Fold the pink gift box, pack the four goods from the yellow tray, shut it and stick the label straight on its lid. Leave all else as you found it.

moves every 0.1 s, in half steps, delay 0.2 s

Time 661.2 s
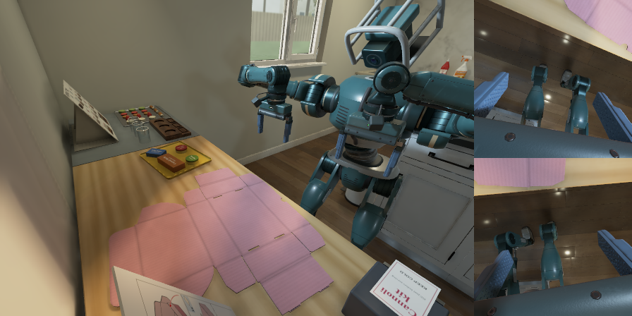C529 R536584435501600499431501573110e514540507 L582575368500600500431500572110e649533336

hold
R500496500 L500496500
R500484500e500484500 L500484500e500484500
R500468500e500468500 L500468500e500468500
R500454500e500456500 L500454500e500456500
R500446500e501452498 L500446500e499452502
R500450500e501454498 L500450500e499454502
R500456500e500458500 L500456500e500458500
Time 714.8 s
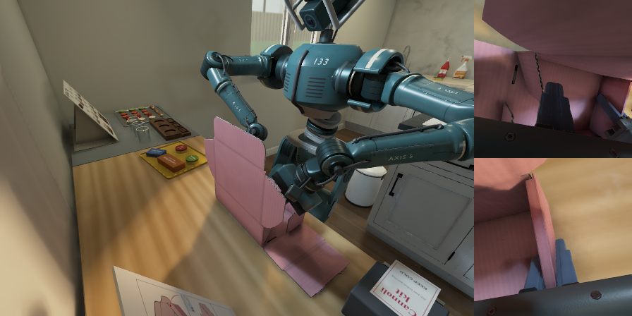C529 R496619401458587473444499583009e480525461 L524600353450584520450453573000e623535338

R462498554491498496500e456508577 L567514459527516485500
R461498554491500496500e455524590 L567530440519512488500
R463496552491500496500e459528598 L562544427509506493500e504506501
R462496554491500495500e469516595 L547540438503502497500e502500501
R461496552491498496500e475516595 L523520468
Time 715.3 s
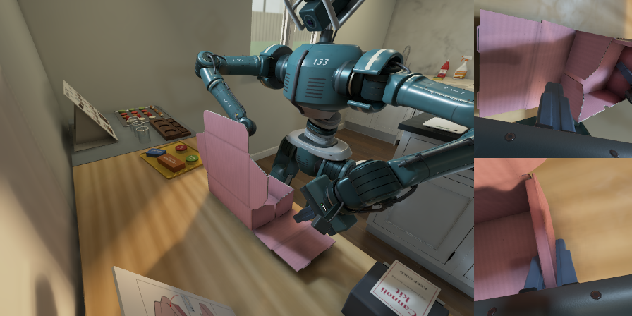C529 R488619412462586467444506583009e471527477 L541601344466582545453443568000e629535339

R471500543e483518579
R485498522496500499500e494516545
hold
hold
hold
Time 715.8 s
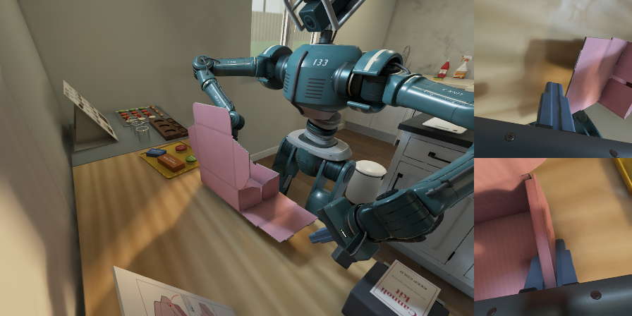C529 R481618423465586462443513581009e465531498 L547605336467582547453443567000e629535339

hold
hold
R497498501 L497498501
hold
hold
hold
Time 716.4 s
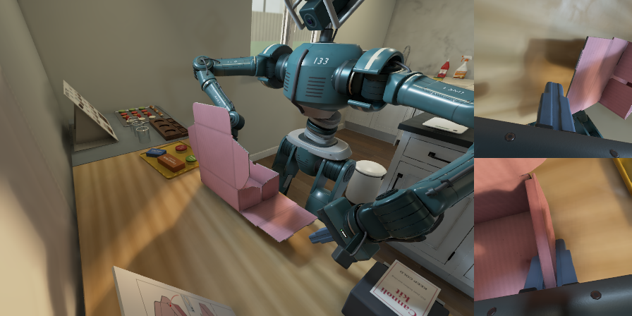C529 R480618423465586462443513581009e465531498 L547606336467582547453443567000e629535339

L491522514
L482544530
L478556541
L479550539500498500500
L481534533
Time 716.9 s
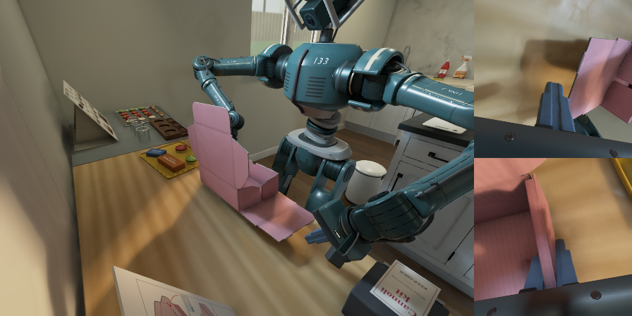C529 R480618423465586462443513582009e465531498 L545610339468582547453443567000e627536339

L483510528
R501500498500500500500 L486470520
R503502499502500501500 L487436517
R503504499507500505500 L483424523
R503504499510500508500 L477430534
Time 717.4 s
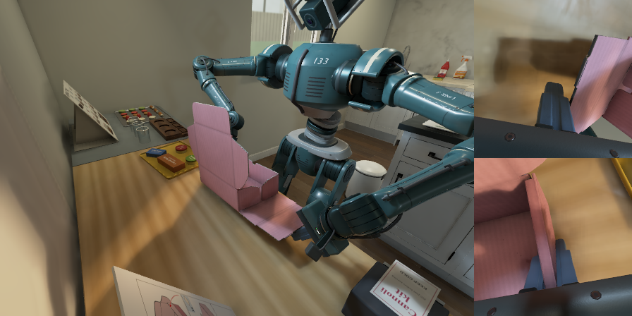C529 R480618423465586462444513582009e465531498 L540615347467582547452443567000e624538338

R501506498512498509500 L470444544495500496500
R501506498512500509500 L464454551490500492510
R501506498508500507500 L463462552483500487500
R500506500504500506500 L467468547478500485521e449474489
L472476541476500485500
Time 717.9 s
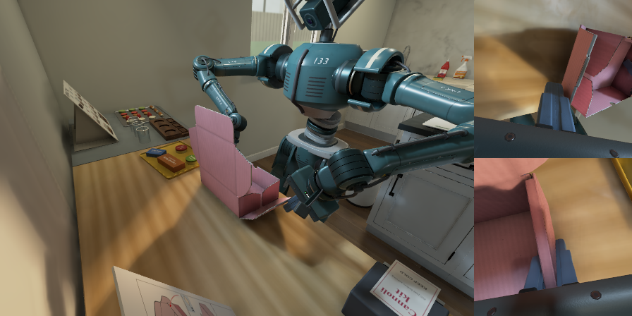C529 R481619423461587470443503582009e466531492 L534598356469585543451447569002e623534338

Re502498490 L477482534477500483517
L477488532478500483500
L477494532478500485518
L477500532477500487500
L475504531476500491516
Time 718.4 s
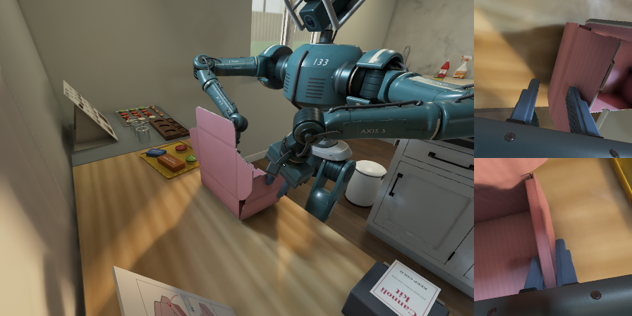C529 R481619423460587472443501582009e466530490 L526592366482595525445469577035e608528336

L476512525473498498500
L475518521467498507500
L476526519465498513500
L473532520467498515500
L475544516474498518500
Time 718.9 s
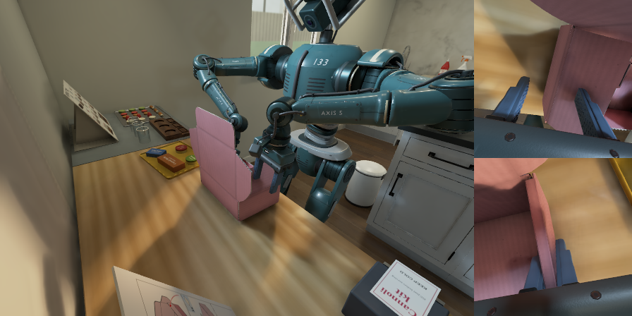C529 R481619423460587472444500583009e466530490 L520594373487599501442492581060e592525338

L477554511481500523496
L482558508484500526500
L485558505485500524496e483536506
L491550501489500517500
L498542495492500510496
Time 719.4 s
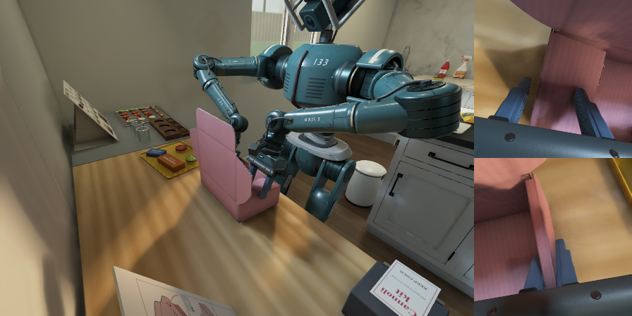C529 R481619423459587473444499583009e466530489 L514605376470593478442500581056e582530340

L502538490493500508500
L503536493495500507491
L504522491
L505506493499500502487
L506498489
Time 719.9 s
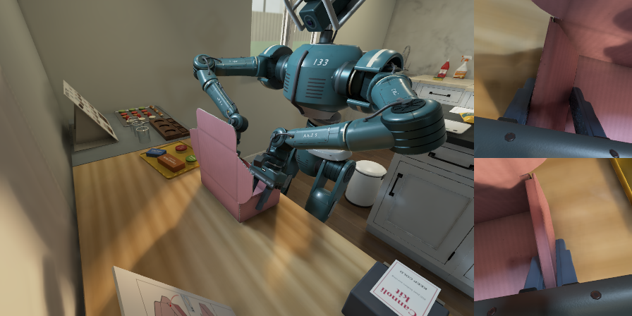C529 R481619423460588473444499583009e466530489 L513616376460587471442500581041e581537341

L505494491500500500490
L504492489501500498490
L505492487499500497490
L506492489496500499490
L505492491496500499490
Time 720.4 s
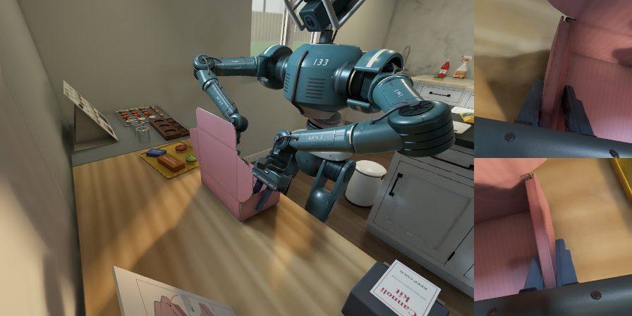C529 R481619423460587472443500582009e466530490 L515615374459587472442499581024e584537340

L502494494498500499491
L500494496498498499493
L499498497498498499494
L498502499498500499495
L500510500500500500495
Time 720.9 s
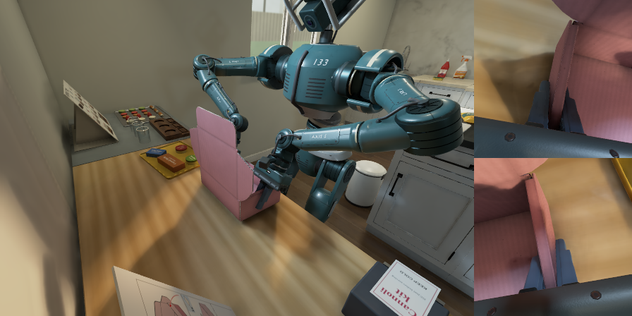C529 R481619423460587472443501582009e466530490 L516614372459587471442500581010e586536339

L500520500502500501506e494508504
L499530502e492510504
L499534502
L502540501
L502538501
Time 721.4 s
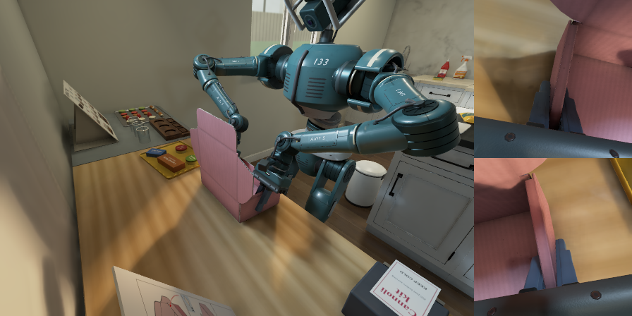C529 R481619423460588474444499583009e467530489 L516616372459586471442500582010e585537339

L502532501
hold
hold
hold
R498502499500500500500 L498502499500500500500
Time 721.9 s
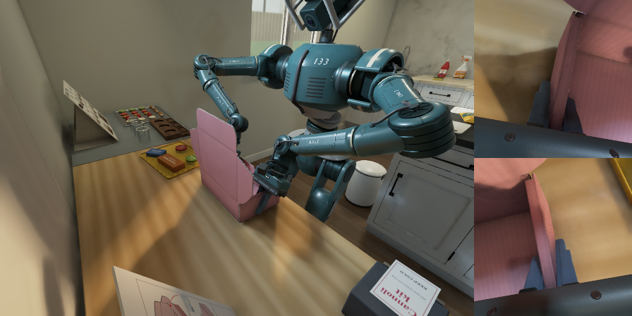C529 R481619423460588473444499583009e467530489 L516619372460587471442501582009e584538340

hold
hold
hold
hold
R500500500 L500500500500500500500
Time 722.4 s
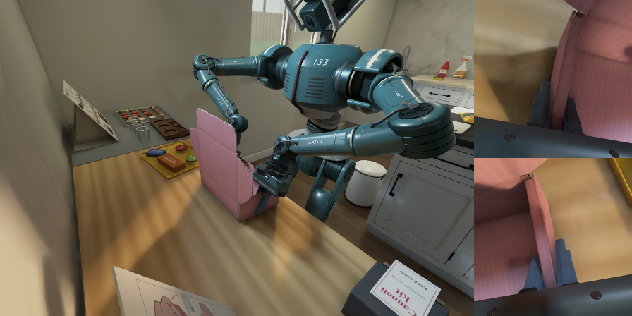C529 R481619423460588474444499583009e467530489 L516619372461588472443500582009e584538340

hold
hold
hold
R500500500500500500513 L500500500500500500513
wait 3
R500490500501498498506 L500490500501498498505
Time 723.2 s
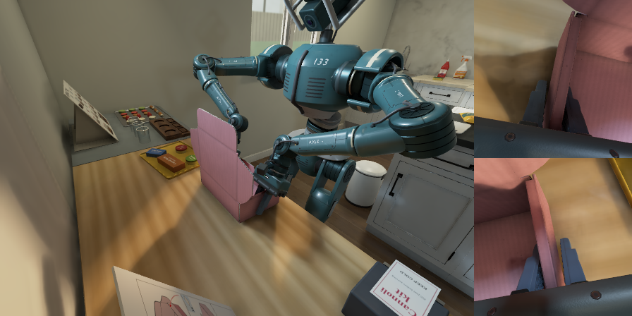C529 R481619423460588474444499583022e466529489 L516619372461588472443500582022e584538340

R506458502505498487500 L504464501506498489500
R509428504513498477500 L507434505515500478503
R511416506519500473500 L511414506519500471500
R507420511519502471506 L513412505522500470500
R500428523518508470500e503454533 L515420499526496471500e515450501
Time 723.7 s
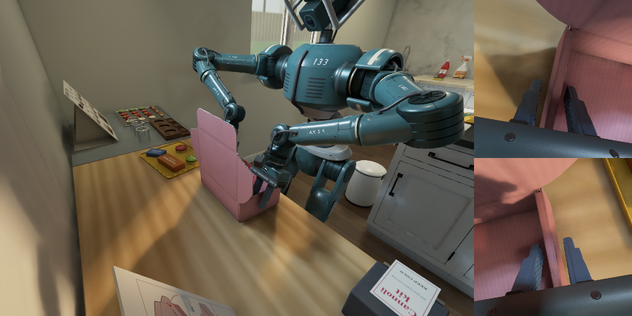C529 R482609424470593479443500582028e466523492 L517610373470593478442500582030e585533339

R488444538514516473508e501468543 L519434490528488476500
R475464555510524480500e498482561 L523452479528480483500
R462486567505532487509 L526468469528476489500
R457502569504534491500 L528478466528474493500
R450512565503536493510 L526480465528472493500
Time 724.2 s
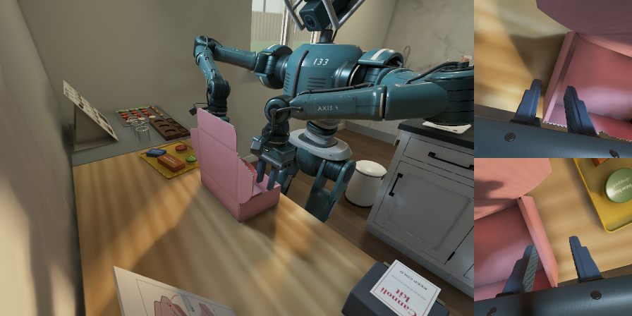C529 R479595433490599493455501589046e466513503 L522592370490600500434494575030e591522338

R445520554503536493500 L527484463526472493500
R440530546503536493509 L527482463526472495500
R437538536503536493500e500520523 L526482465526472495500
R436542529503536493509e498520510 L522482465527472495500
R433544526502536494500e498520506 L515484467527472495500
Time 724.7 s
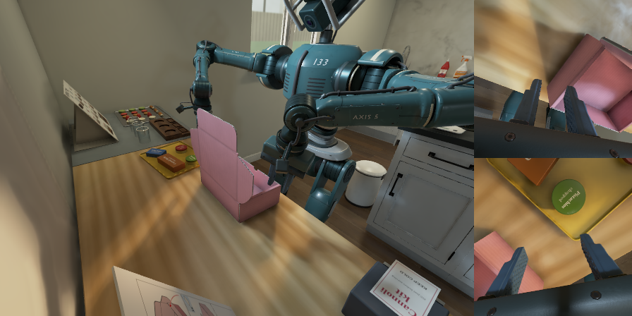C529 R466600448496600498485501599069e466517519 L529587361492597522417481553030e605524336

R442540523502530494500 L508488473523476496500
R467522513501516498500 L503494486512486496500
hold
hold
R501498498500500500500
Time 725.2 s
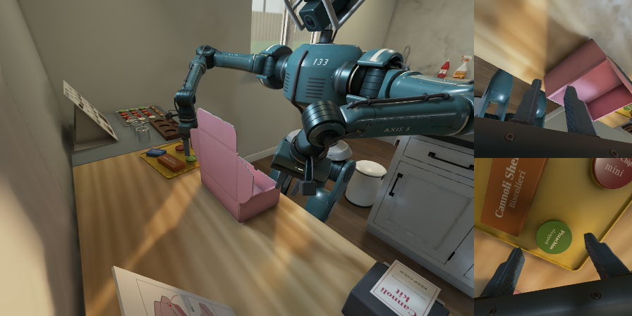C529 R453608453500600500509500600078e466522520 L532584355490592537408477533030e612526336

hold
hold
R503526497500500500497 L493496489511488500500
R508550495 L488494481520478497500
R508560495 L481494478526472495500
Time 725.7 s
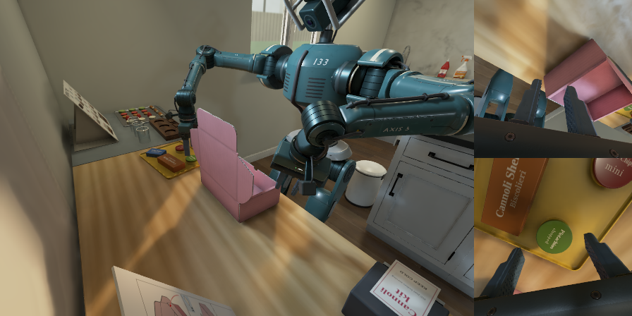C529 R453608453500600500509500600078e466522520 L532584355490592538408477532030e611526336

R503550497500500500475 L475494480527472495500
R500532500 L472496483527472495500
L470496482526472495500
R501502498 L470496482526472495500
L470496482527472495500
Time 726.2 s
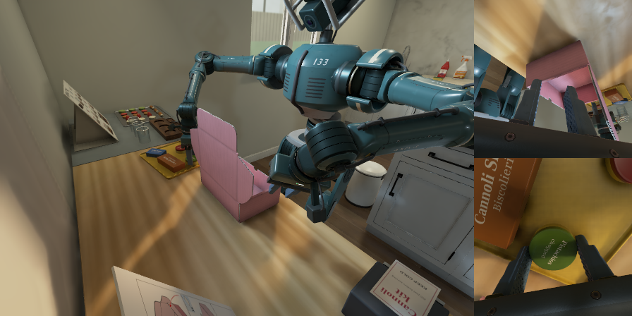C529 R455620452500600500509500600055e465528517 L526583350482582555403476503030e609528336

L471498481527470495500e481510499
R500494500 L469496480526470495500e481506499
R500460500e503474510 L467496479526472495500
R504422500 L468496482527472495500
R520406493500496500500 L468496482527472495500e488528504
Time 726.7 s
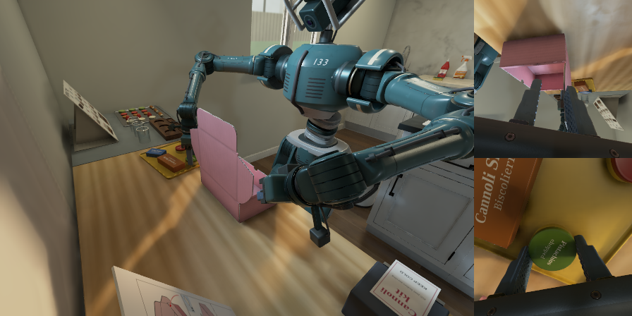C529 R455619452500600500509500600054e465528517 L518582345469568566405484473030e604531336

R541416488500492500500 L469496480525472497500e490538503
R564438477500488500500 L467496479525472497500e490540505
R581462466500484500500 L472496479525474497500e492536505
R588480454501482498500 L483498487516482497500e495522502
R588490448501484498500 L493500495e499514502
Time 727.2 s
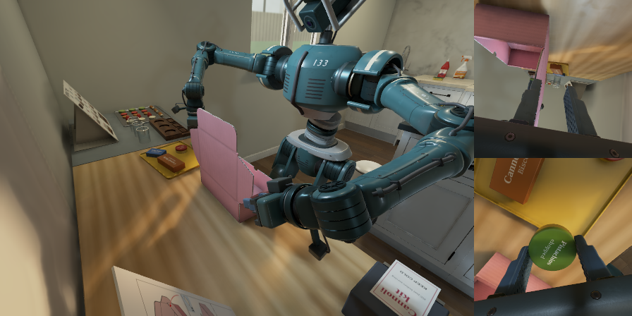C529 R464599449499600500503500600054e466518520 L510580339454553571415497448030e599539337

R583494439501486498500 L498498499e500504500
R579498433500486500500 L500502500500500500500e498500499
R575500430500484500500
R575498430500484500500
R575498430499486497500
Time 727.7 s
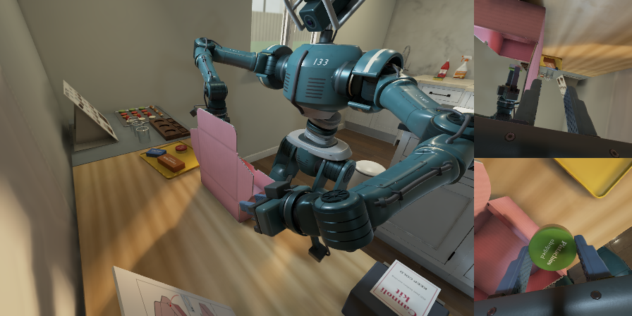C529 R486597434499600500489499599054e466514503 L508581338451550571418501443030e599542337

R570500434499488497500e520502420
R543500459498492499500e515500448
R516500485e508496479
hold
hold
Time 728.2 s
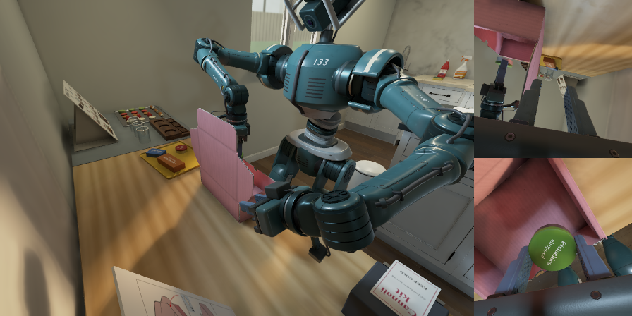C529 R501597419500600500478500598054e470515482 L509581338451550571418500443030e599541337

R498528499
R499558497
R501576498 L500500500
R501572498
R500562500
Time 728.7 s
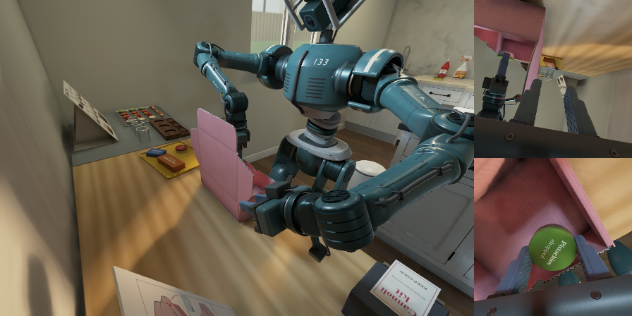C529 R501605419500600500478500598054e470518481 L508581338451550571418500443030e599541337

R501550498
R500542500e506516485
R500534500500500500510e504514489
R500518500500500500509
R500506500500500500500
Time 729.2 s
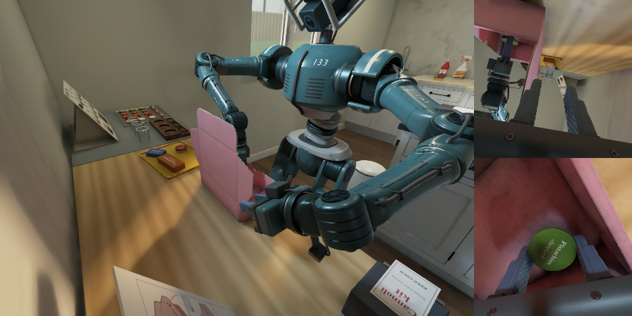C529 R501619419500600500478500598054e470527477 L508581338451550571418500443030e599542337

L500500500
R500500500
hold
hold
R500454500
R499412502500498500503
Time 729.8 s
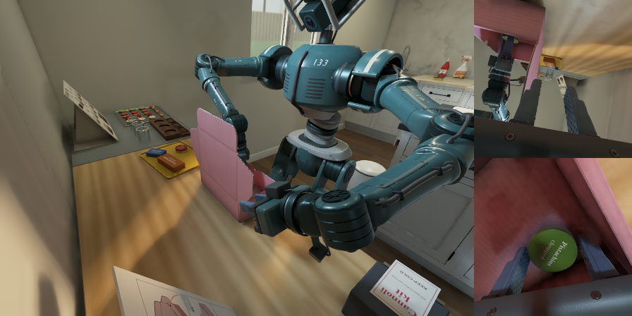C529 R501621419500600500478500598063e471528477 L509580338451550571418500443030e599542337

R487394512500494500500
R472406528500490500500e492440550
R449434549500482500500
R433464565500474500500
R422490576502470501500
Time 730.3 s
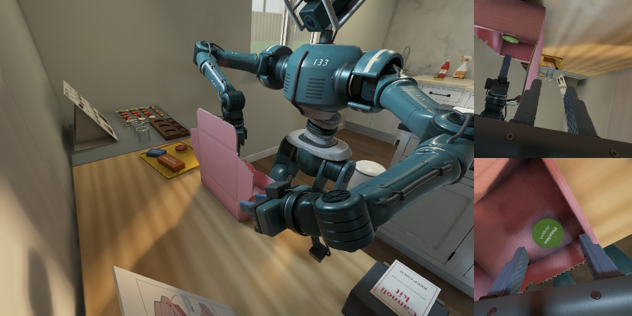C529 R497600422500600499473500596066e469517484 L509580338451550571418500443030e599542337

R418498576501470503503
R418504576501468503500e496506590
R418506576501466503500e502504586
R419510572501464503500e505508583
R422514571501462503504e508514576
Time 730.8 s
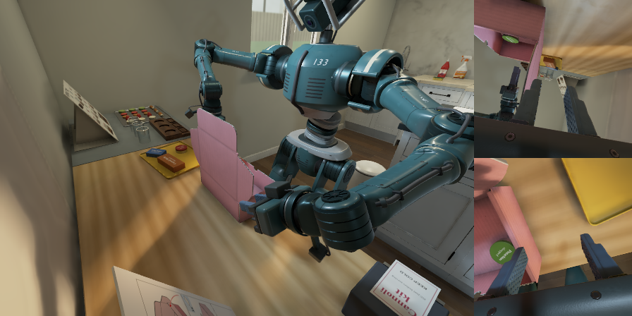C529 R477598441500600500448500585069e466516509 L509580338451550571418500443030e599542337

R425518568501462503500e510518566
R427520562501462503500e510516553
R428520561501462503500e511516549
R428520561501460503503e510516540
R430520561501460503500e511514538
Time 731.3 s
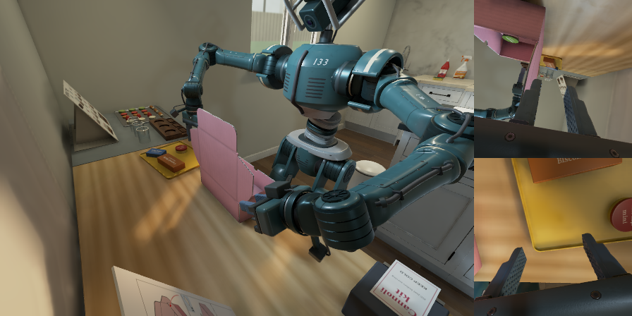C529 R458602459500600500423500563073e468519528 L509580338451550571418500443030e599541337

R430520561501460503500e510516531
R430522561502462501500e509514527
R433520558502464501500e507512520
R458512538499476502500e506504513
Re502500505
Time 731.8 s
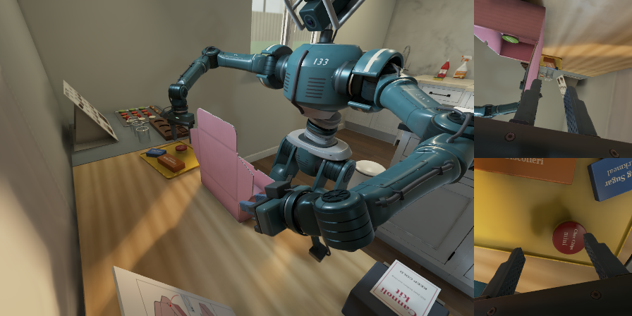C529 R440607474500600500406500533076e470523537 L509580338451550571418500443030e599541337

hold
hold
hold
hold
R506526500500500500497
R510550502500500500497
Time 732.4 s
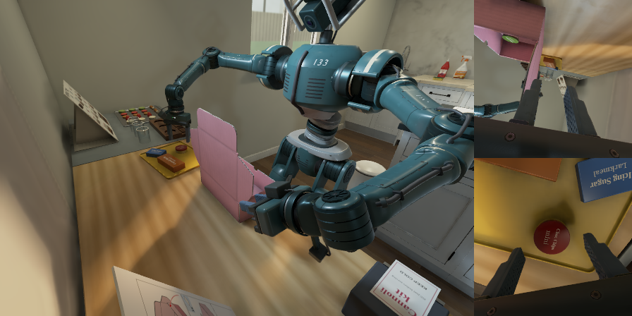C529 R436608478500600499404500526076e471524538 L509580338451550571418500443030e599542337

R509560504
R504548501500500500477
R502530501
R500512500
hold
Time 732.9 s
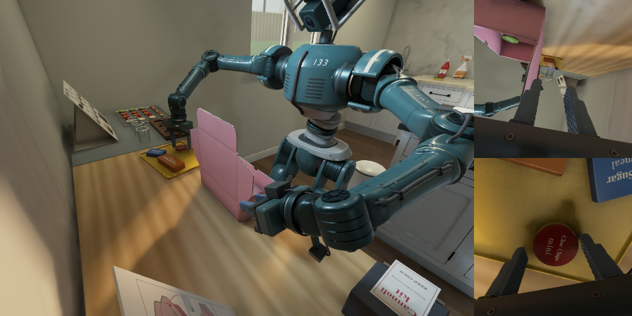C529 R438618478500600499404500526064e470528537 L509580338451550571418500443030e599542337

hold
R500502500500500500495
R500496500
R501458498
R507416494
R526404478
R546420457e501466496
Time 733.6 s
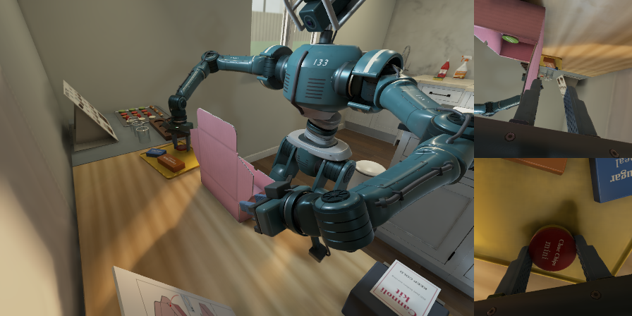C529 R438617478500600499403500526054e470527537 L508580338451550571418501443030e599542337

R564450439e493470478
R576474428e486480458
R584488425501498498500e483486449
R585490423e483488444
R585490423499500497500e483488436
